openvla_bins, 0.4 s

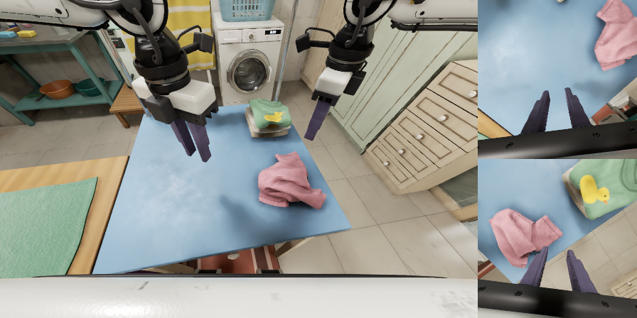R 205 -81 438, 3 61 79, 57 -66 48, 40. L -95 -16 373, 5 61 79, 89 33 -31, 33. Base. Head 0 52. Camera 1228, 0 -61 -79

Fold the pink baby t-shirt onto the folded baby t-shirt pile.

120 129 135 114 153 164 79 173 152 123 129 119 110 66 128 128 128 128 128
